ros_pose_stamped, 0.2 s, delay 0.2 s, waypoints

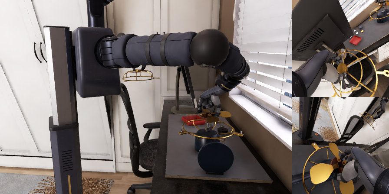R 466 -289 176, 0 0 -100, -30 95 0, 36, tips 15 12 124, 15 81 125, 6 45 62, -10 42 56, -22 42 51. L 404 321 325, 0 0 -100, -87 49 1, 33, tips 15 -23 124, 23 -71 125, 7 -72 125, -10 -43 56, -22 -42 51. Base. Camera -117 -932 454, 41 89 -23, 91 -42 -2
right_pose: {position: {x: 0.4655, y: -0.2893, z: 0.1761}, orientation: {x: 0.151, y: -0.989, z: -0.001, w: 0.000}}
right_gripper: {position: 0.0356}
right_thumb: {thumb_x: 0.0152, thumb_y: 0.0124, thumb_z: 0.1244}
right_index: {index_x: 0.0152, index_y: 0.0813, index_z: 0.1254}
right_middle: {middle_x: 0.0064, middle_y: 0.0448, middle_z: 0.0624}
right_ring: {ring_x: -0.0100, ring_y: 0.0422, ring_z: 0.0560}
right_little: {little_x: -0.0219, little_y: 0.0421, little_z: 0.0506}
left_pose: {position: {x: 0.4045, y: 0.3214, z: 0.3254}, orientation: {x: 0.504, y: -0.864, z: -0.003, w: 0.001}}
left_gripper: {position: 0.0331}
left_thumb: {thumb_x: 0.0151, thumb_y: -0.0234, thumb_z: 0.1244}
left_index: {index_x: 0.0228, index_y: -0.0713, index_z: 0.1254}
left_middle: {middle_x: 0.0067, middle_y: -0.0716, middle_z: 0.1255}
left_ring: {ring_x: -0.0099, ring_y: -0.0432, ring_z: 0.0559}
left_little: {little_x: -0.0218, little_y: -0.0417, little_z: 0.0511}
base: {forward: 0.0000, left: 0.0000, turn_left: 0.000}

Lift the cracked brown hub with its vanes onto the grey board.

right_pose: {position: {x: 0.4657, y: -0.2892, z: 0.1874}, orientation: {x: 0.146, y: -0.989, z: 0.000, w: 0.002}}
right_gripper: {position: 0.0207}
right_thumb: {thumb_x: 0.0167, thumb_y: 0.0330, thumb_z: 0.1213}
right_index: {index_x: 0.0171, index_y: 0.0598, index_z: 0.1223}
right_middle: {middle_x: 0.0064, middle_y: 0.0450, middle_z: 0.0632}
right_ring: {ring_x: -0.0105, ring_y: 0.0417, ring_z: 0.0567}
right_little: {little_x: -0.0212, little_y: 0.0411, little_z: 0.0513}
left_pose: {position: {x: 0.4039, y: 0.3219, z: 0.3258}, orientation: {x: 0.504, y: -0.864, z: -0.003, w: 0.001}}
left_gripper: {position: 0.0182}
left_thumb: {thumb_x: 0.0169, thumb_y: -0.0433, thumb_z: 0.1195}
left_index: {index_x: 0.0238, index_y: -0.0630, index_z: 0.1235}
left_middle: {middle_x: 0.0047, middle_y: -0.0628, middle_z: 0.1224}
left_ring: {ring_x: -0.0100, ring_y: -0.0434, ring_z: 0.0557}
left_little: {little_x: -0.0214, little_y: -0.0417, little_z: 0.0511}
base: {forward: 0.0001, left: 0.0000, turn_left: 0.001}
